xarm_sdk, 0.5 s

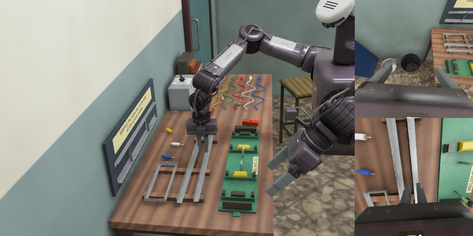R 521 -62 72, 0 0 -100, -100 -2 0, 13. L 266 438 302, 68 5 -73, -1 -100 -8, 110. Base. Camera 274 1242 854, 23 -87 -44, -97 -21 -9
right.set_servo_cartesian([520.8, -62.0, 72.1, -179.9, -0.2, -88.9])
right.set_gripper_position(97)
left.set_servo_cartesian([266.3, 438.1, 302.0, -173.9, -42.5, -4.5])
left.set_gripper_position(850)
base.move(0.0, 0.0, 0.0)

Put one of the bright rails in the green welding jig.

right.set_servo_cartesian([522.1, -61.3, 54.8, -179.8, 0.1, -88.9])
left.set_servo_cartesian([266.4, 438.2, 301.9, -173.8, -42.5, -4.5])
